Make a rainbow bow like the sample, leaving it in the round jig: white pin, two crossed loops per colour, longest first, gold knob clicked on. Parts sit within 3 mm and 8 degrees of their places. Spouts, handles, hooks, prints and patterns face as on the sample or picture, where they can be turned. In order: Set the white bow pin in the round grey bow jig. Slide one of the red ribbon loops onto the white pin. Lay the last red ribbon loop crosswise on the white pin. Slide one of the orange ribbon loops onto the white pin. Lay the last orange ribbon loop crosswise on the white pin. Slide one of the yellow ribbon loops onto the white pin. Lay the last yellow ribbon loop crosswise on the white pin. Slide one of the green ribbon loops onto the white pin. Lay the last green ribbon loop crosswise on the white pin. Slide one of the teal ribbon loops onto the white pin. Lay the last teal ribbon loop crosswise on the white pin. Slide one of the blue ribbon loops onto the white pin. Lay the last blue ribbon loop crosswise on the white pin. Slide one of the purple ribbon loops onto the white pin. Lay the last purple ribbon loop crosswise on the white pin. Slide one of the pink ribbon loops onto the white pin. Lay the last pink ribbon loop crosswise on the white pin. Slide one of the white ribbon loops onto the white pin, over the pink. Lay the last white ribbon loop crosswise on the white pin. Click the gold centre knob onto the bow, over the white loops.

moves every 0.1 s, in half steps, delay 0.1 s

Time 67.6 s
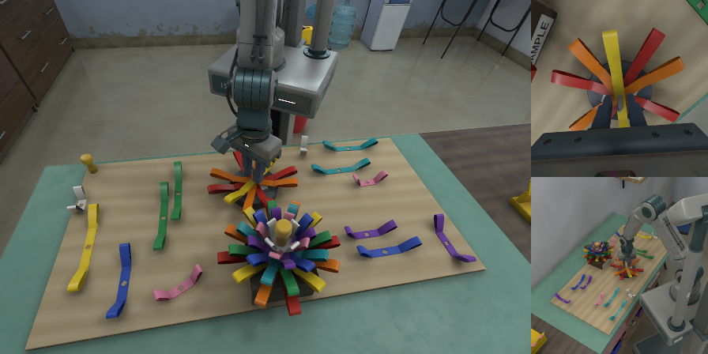C547 R496620362500600500421500561023e500485410

R444448472500482500500
R420478461500478500500
R406500453500476500500
R404510452500476500500
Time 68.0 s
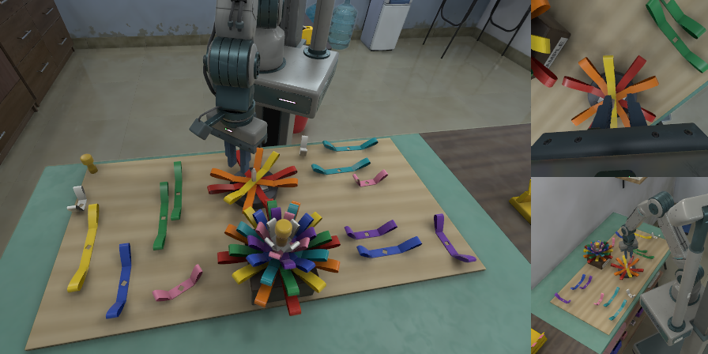C547 R483611355500600500413500550023e491485410

R405514454500474500500
R405516454499474502503
R405516454499476502500
R407516455500476500500
